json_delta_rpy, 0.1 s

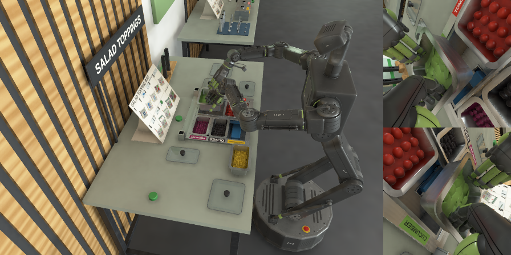R 596 -319 945, 51 -28 -81, 13 96 -25, 80, tips 15 0 124, 21 94 125, 4 94 125, -12 95 122, -28 96 107. L 587 -96 947, 49 31 -82, -17 95 26, 81, tips 15 1 125, 21 -95 125, 4 -95 125, -13 -95 121, -27 -94 108. Base. Camera 353 1199 2019, 20 -70 -68, -97 -22 -5

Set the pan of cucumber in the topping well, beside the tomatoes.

{"right": {"grip": 0.68}, "left": {"grip": 0.69}}
